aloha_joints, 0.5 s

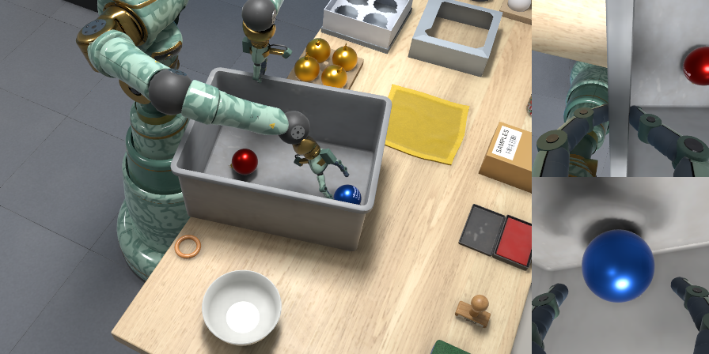R joints 114 26 -134 68 88 -34 -38, 617 -173 964, 64 0 -77, -1 100 0, 65, tips 0 -39 97, 0 37 98. L joints 111 8 -84 86 -75 99 0, 373 -60 1078, 0 0 -100, 17 -98 0, 6, tips 0 8 95, 0 -9 96. Torso joints 359. Camera 834 -908 2036, -28 52 -81, 89 46 -1
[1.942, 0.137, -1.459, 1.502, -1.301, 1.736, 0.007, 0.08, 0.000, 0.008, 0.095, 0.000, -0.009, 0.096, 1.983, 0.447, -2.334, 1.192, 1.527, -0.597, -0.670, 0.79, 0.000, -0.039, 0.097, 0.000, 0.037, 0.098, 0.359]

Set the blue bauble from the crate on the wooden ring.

[1.943, 0.137, -1.458, 1.504, -1.300, 1.735, 0.007, 0.00, 0.000, -0.020, 0.072, 0.000, 0.028, 0.054, 1.772, 0.398, -2.132, 0.932, 1.513, -0.631, -0.852, 0.70, 0.000, -0.032, 0.097, 0.000, 0.031, 0.098, 0.360]
